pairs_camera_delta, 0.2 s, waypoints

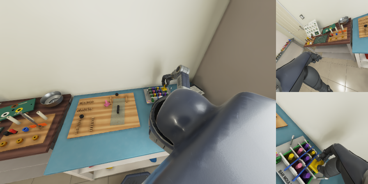R 237 -59 877, 0 72 69, -40 -63 66, 7, tips 15 34 124, 24 57 126, 6 56 125, -10 43 56, -22 42 51. L -497 364 84, 0 72 70, 79 43 -45, 96, tips 15 12 123, 21 -106 124, 4 -106 125, -13 -107 122, -28 -104 102. Base. Head -52 44. Camera 693, 0 -72 -70

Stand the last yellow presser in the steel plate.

R: position x=+4 y=+6 z=+12 rotation rx=+0.4 ry=+1.1 rz=+1.0 grip=-7 thumb thumb_x=+1 thumb_y=+12 thumb_z=-4 index index_x=-2 index_y=-7 index_z=-3 middle middle_x=-1 middle_y=-5 middle_z=-2 ring ring_x=+0 ring_y=+0 ring_z=+0 little little_x=+0 little_y=+0 little_z=+0 | L: position x=+0 y=+0 z=+0 | base forward=+0 left=+0 turn_left=+0.0
